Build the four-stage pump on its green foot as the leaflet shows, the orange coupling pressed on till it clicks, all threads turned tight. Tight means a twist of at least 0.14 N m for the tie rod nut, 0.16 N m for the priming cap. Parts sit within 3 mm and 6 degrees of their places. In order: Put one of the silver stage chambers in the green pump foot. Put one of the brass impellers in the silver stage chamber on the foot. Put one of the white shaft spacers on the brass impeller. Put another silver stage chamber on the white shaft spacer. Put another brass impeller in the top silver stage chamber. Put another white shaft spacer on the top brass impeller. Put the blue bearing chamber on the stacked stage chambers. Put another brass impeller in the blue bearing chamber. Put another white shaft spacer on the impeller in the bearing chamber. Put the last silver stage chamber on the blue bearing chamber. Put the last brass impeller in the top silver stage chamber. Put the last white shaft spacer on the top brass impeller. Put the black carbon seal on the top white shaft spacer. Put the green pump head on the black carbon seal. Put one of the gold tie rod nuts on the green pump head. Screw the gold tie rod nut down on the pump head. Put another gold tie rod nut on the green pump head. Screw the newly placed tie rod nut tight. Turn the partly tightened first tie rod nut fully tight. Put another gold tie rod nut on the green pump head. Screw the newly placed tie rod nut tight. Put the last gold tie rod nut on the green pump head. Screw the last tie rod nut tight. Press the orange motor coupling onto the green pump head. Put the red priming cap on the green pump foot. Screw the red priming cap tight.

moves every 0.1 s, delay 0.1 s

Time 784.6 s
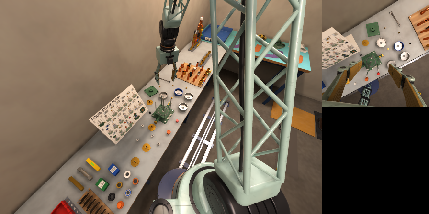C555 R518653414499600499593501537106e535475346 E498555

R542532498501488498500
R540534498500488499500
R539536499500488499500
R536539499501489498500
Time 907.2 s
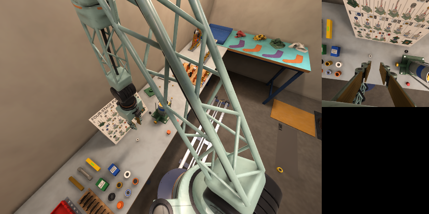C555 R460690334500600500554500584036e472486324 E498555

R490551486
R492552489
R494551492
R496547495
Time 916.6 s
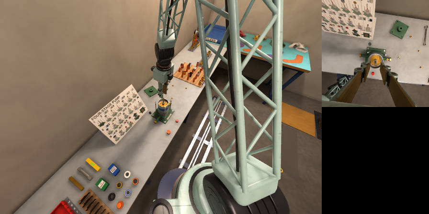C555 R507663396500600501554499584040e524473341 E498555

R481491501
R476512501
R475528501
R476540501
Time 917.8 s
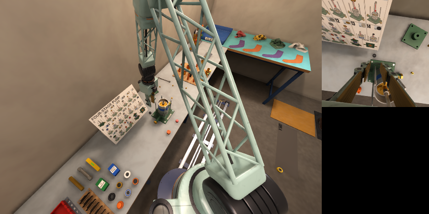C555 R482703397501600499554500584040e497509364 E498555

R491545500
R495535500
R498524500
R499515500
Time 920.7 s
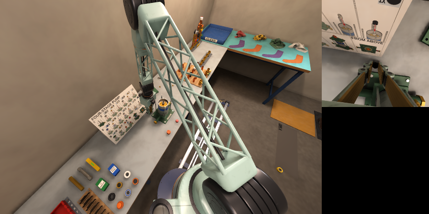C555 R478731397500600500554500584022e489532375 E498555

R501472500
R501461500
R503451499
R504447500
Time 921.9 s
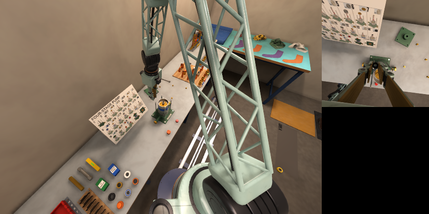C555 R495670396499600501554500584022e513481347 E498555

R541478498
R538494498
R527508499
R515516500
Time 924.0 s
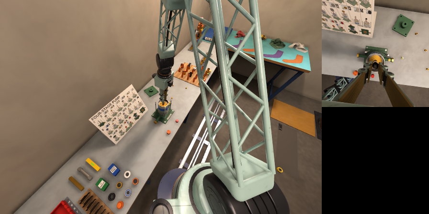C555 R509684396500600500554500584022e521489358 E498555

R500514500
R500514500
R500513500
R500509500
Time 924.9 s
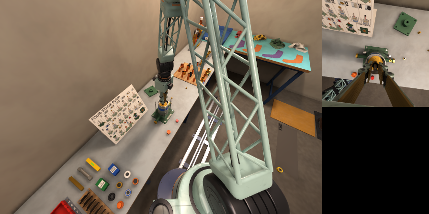C555 R509688396500600500554500584022e520492360 E498555

R500498500
hold
hold
hold
R500498500500500500514
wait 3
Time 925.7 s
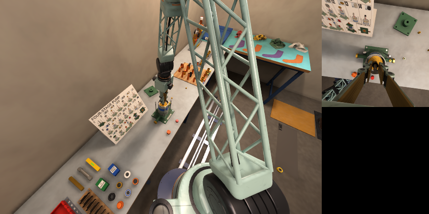C555 R509688396500600500554500584036e520491360 E498555

hold
hold
R500496500
R500490500
R499480501500501500500
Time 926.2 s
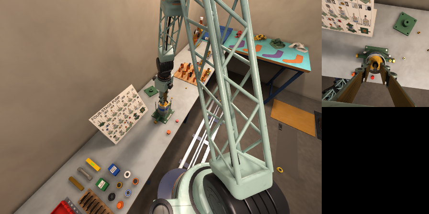C555 R509687396500600500554500584036e521490358 E498555

R498469504500502500500
R494466513500503500524
R489471524500504500500
R484484535499505499500
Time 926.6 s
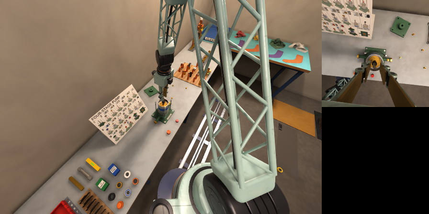C555 R507672402500600501558499581040e522482351 E498555

R481497544499505499500
R479508548500505500500
R479515548500505501500
R479520546501505501500
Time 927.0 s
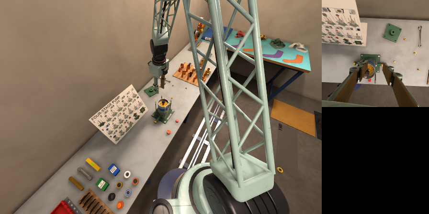C555 R499673418501600499563501577060e518491359 E498555

R479524545502505501500
R480526544503505500500
R481528543503505500500
R481531541502505501500
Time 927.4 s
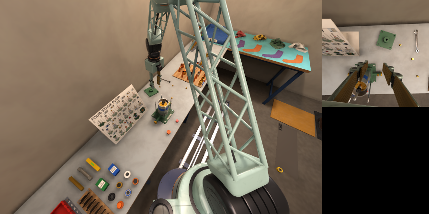C555 R490682438501600498569501572060e513508371 E498555

R481533541502504501500
R482535540503505501500
R483537538503505501500
R485539534503505501500
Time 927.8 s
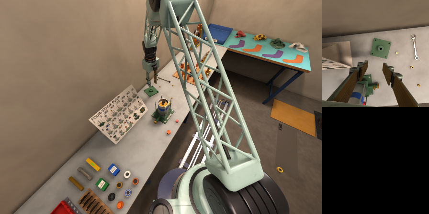C555 R481698457501600497575501566060e508529381 E498555

R487540530503505501500
R490537522503504501500
R494531513
R498523505503501501500
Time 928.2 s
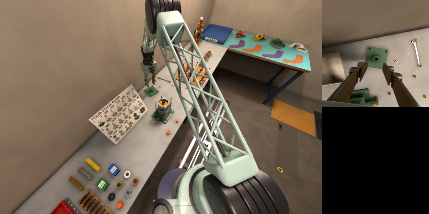C555 R477711466501600497578501562060e505547388 E498555

R500516501503501501500
R500510501
R500504500
hold
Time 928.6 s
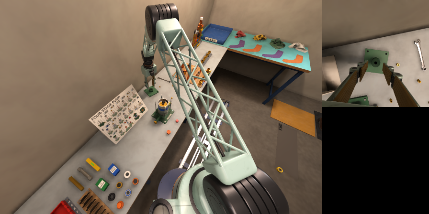C555 R477717467500600500579500561060e505549389 E498555

hold
hold
hold
R500500499
hold
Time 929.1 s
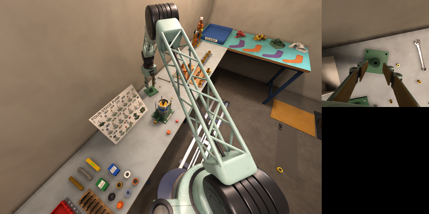C555 R477717467500600500579500561060e505549388 E498555

hold
hold
R499500500
hold
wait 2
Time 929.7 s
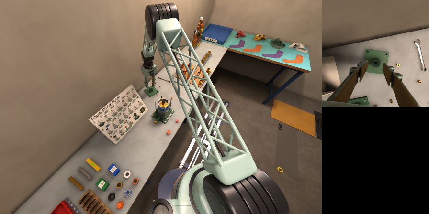C555 R477717467500600500579500561060e504549388 E498555

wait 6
R501505501
R501510501
R501515502
R501517501
R501518501
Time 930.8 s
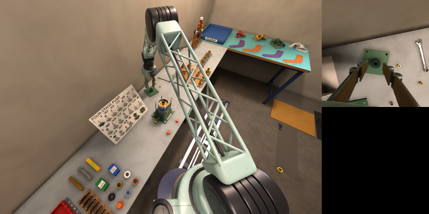C555 R477722468500600500579500561060e504554390 E498555

R500515501
R500512500
R500510500
R500506500
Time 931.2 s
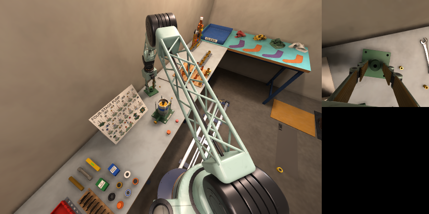C555 R477729468500600500579500561060e504559391 E498555

hold
hold
hold
hold
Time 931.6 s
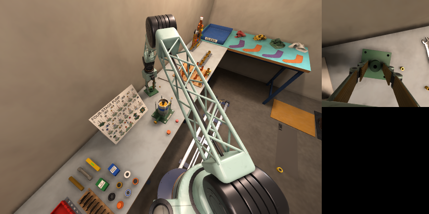C555 R477730468500600500579500561060e504559391 E498555

R500500500500500500472
hold
hold
hold
hold
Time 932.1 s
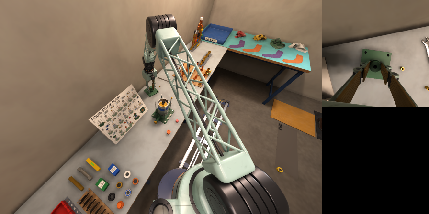C555 R477730468500600500579500561043e504559391 E498555

hold
hold
hold
R500493500
R500484499
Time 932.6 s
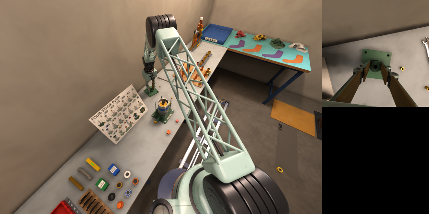C555 R477729467500600500579500561043e504558391 E498555

R501468496500498500500
R504456492499497500500
R507450485499496500500
R510450478499495500500
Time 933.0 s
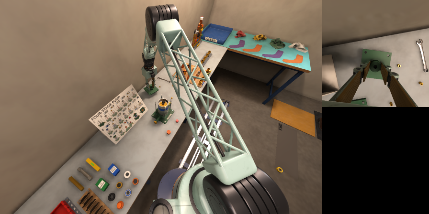C555 R479713464500600501576499565043e506542386 E498555

R512452472498495500500
R514453469498495499500
R516457466497495499500
R517459463497495499500
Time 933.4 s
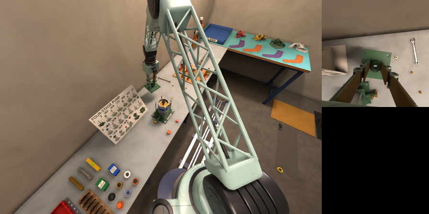C555 R484695453499600502572499570043e510519376 E498555

R517462462498495499500
R517463460498495499500
R518466458497495499500
R519468458497495499500
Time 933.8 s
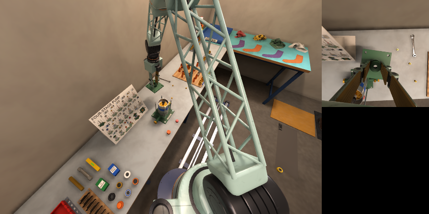C555 R491679436499600503566499575043e516499364 E498555

R520470457497495499500
R520471455497496499500
R520474453497496499500
R520478453498495499500
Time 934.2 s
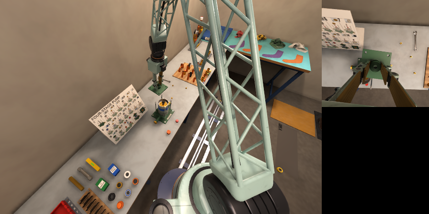C555 R500667417499600502561499579043e522482351 E498555

R520486455498495499500
R518494459497496499500
R512505473497497499500
R507514485497498499500
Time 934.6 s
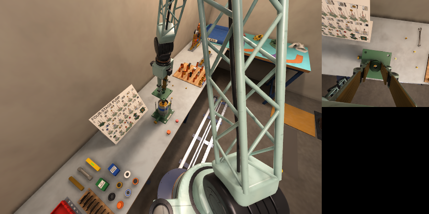C555 R508663398499600502555499583043e525474343 E498555

R503516494
R501511499
R500503500
R500500500
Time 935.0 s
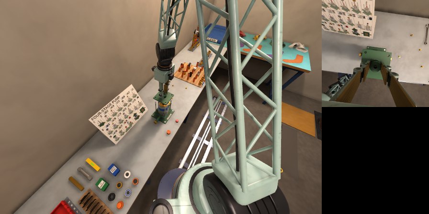C555 R509669396500600499554500584043e525478347 E498555

hold
hold
R499502500
R498505500
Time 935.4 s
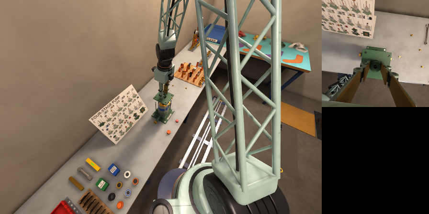C555 R509670396500600500554500584043e524478348 E498555

R499507500
R500508499
R500512499
R500515500
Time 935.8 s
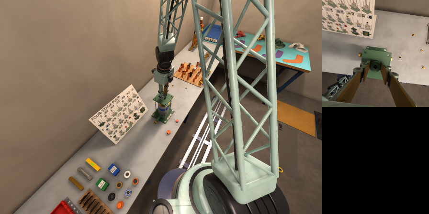C555 R509674396500600500554500584043e523481351 E498555

R500513500
R500509500
R500509500
R500512500
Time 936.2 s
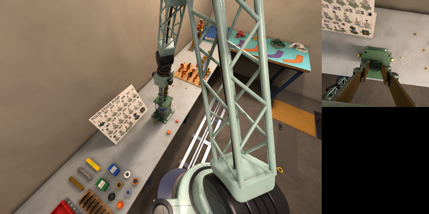C555 R509680396500600500554500584043e522485355 E498555

R500513500
R500511500
R500509500
R500507500
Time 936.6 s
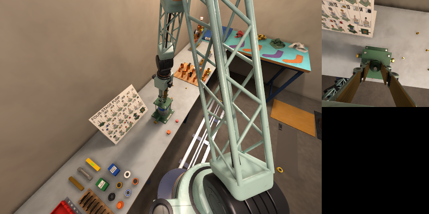C555 R509685396500600500554500584043e521490358 E498555

R500503499
hold
hold
R500499500
R500499500500500500513
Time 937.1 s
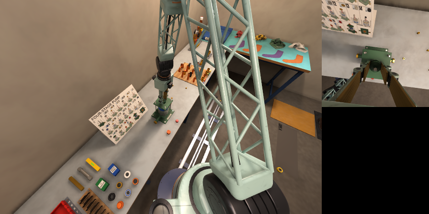C555 R509686396500600500554500584043e521490359 E498555

hold
hold
hold
R500499500
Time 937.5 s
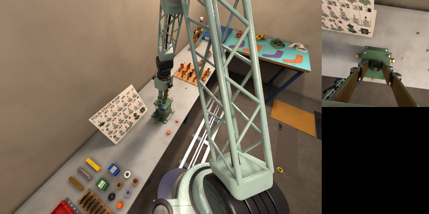C555 R509686396500600500554500584056e521490359 E498555

R500493500
R501486500500499500500
R502474502500497500500
R503465505500495500473
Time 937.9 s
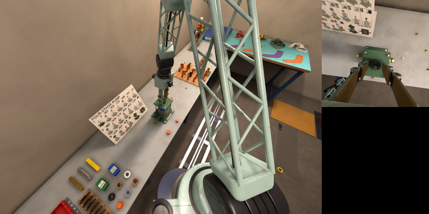C555 R509680396500600500553500585056e522485354 E498555

R506468512500493500500
R510480521500493500500
R515499531499492500500
R518513538499490500500
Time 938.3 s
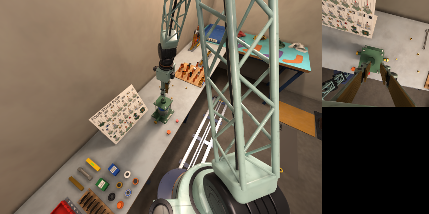C555 R514671405500600500543500590029e528481352 E498555

R519525539500489500500
R519532538501489500500
R518535535502490499500
R518538534502490499500
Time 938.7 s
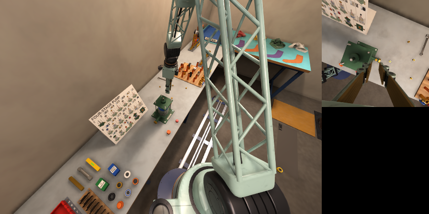C555 R521683421499600498528502596029e533495366 E498555

R516541532502489500500
R516542530502489500500
R515544529503489500500
R513545527503489500500
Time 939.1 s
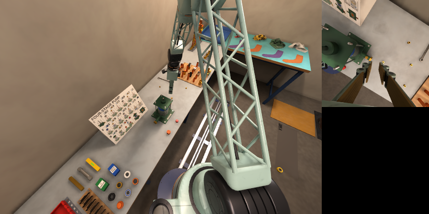C555 R528701435499600497511503599029e537513380 E498555

R512545522503489500500
R509543518503490499500
R505535511503493499500
R503526505503496500500
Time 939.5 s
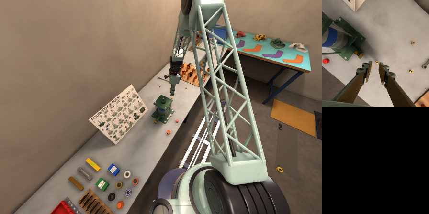C555 R532719442500600498497502600029e539530389 E498555

R501518502502498500500
R500512500
R500506500
hold
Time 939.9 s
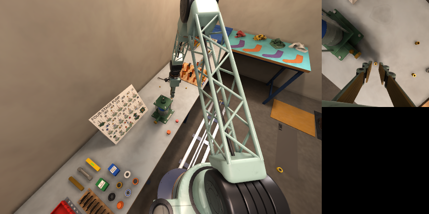C555 R533725443500600499495501600029e539535391 E498555

R500500500501500500500
hold
R500501500
R500505500
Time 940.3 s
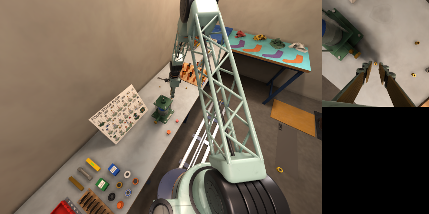C555 R532725443500600500495500600029e539534391 E498555

R500510500
R501515501
R501518501
R501516501
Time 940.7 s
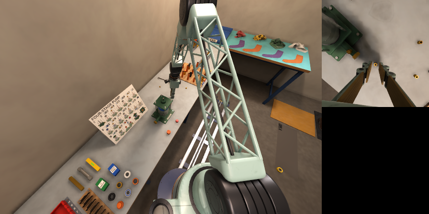C555 R533731443500600499495501600029e539540393 E498555

R500511501
R500505500
hold
R500500499
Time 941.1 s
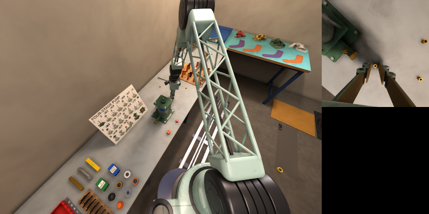C555 R533734443500600500495500600029e539542394 E498555

R500500500500500500471
hold
R500500500
hold
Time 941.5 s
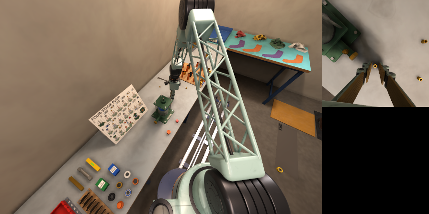C555 R533734443500600500495500600018e539542394 E498555

hold
hold
hold
hold
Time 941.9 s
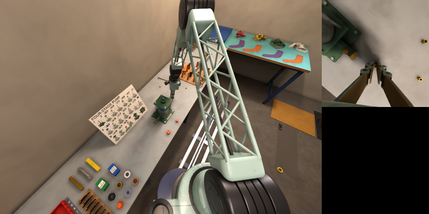C555 R533734443500600500495500600012e539542394 E498555

R500494500
R500485500500499500500
R498473498500493500500
R496463495500488500500
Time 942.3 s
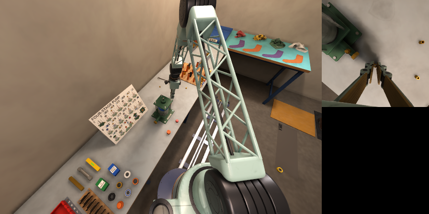C555 R532728443500600501491499600012e539536392 E498555

R492456490499484500500
R488452487499482500500
R485453484498481499500
R483453481498481499500
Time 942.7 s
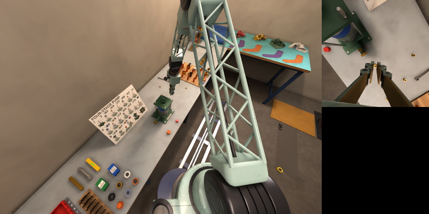C555 R528707438500600502465499594012e536518383 E498555

R482455479498481500500
R481456478498481500500
R479457477498481500500
R478459476498481500500
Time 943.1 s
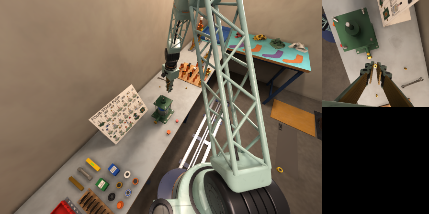C555 R519686427500600502437499578012e531500370 E498555

R477460474498481500500
R476462473498482500500
R477468474498483500500
R480477477498485500500
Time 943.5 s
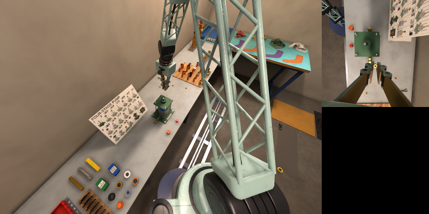C555 R509670416501600502419499558012e526486356 E498555

R485491484498490501500
R491504491498494501500
R496510497
R499510499
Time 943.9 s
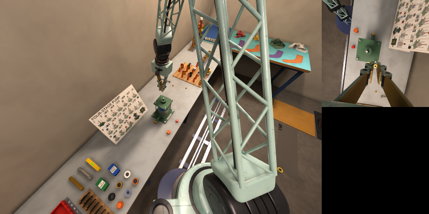C555 R506671412500600500414500551012e523485354 E498555

R500506499
hold
hold
hold
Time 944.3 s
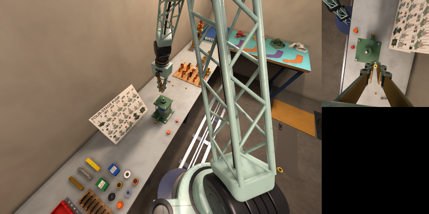C555 R506672412500600500414500552012e523486355 E498555

R500506501
R500512501
R500518501
R500519500
